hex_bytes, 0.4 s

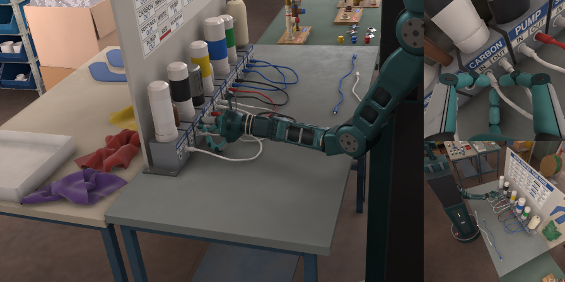R -113 808 1444, -73 44 52, 61 76 22, 20, tips 0 -18 137, 16 9 137, -16 9 137. Base. Camera 850, -6 50 86, 99 12 0

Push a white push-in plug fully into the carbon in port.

800800800800800800FFF8008347FA7C47D87FC8307E4802800800800
